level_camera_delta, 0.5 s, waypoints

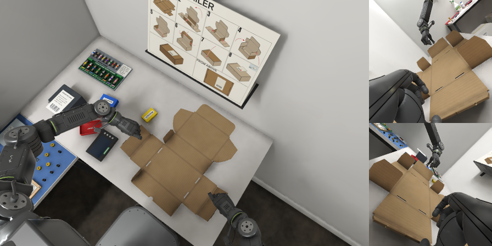R 124 1043 67, -17 96 22, -59 -28 76, 26, tips 13 12 91, 13 66 92, 5 36 62, -8 34 55, -17 33 50. L -222 1042 347, 25 96 -12, -86 28 42, 26, tips 13 -12 91, 13 -66 92, 5 -37 62, -9 -34 56, -17 -33 50. Base. Camera 1112, 0 93 37, 100 0 0

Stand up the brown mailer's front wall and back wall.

R493473506493500495500t500500500i500500500m500500500r500500500l500500500 L507474494504500508499t500500500i500500500m500500500r500501500l500500500
